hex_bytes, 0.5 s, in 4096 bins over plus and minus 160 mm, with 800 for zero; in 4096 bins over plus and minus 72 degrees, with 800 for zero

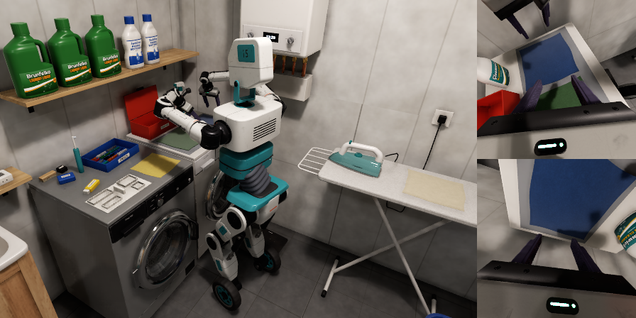R -149 811 2090, 16 89 42, -93 0 36, 76. L -259 811 1896, 37 75 54, 73 12 -67, 76. Base. Camera 939, 2 51 86, 100 -3 0

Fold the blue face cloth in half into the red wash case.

74385DBA489681D8EF67B897694C938398E66B767F800800800
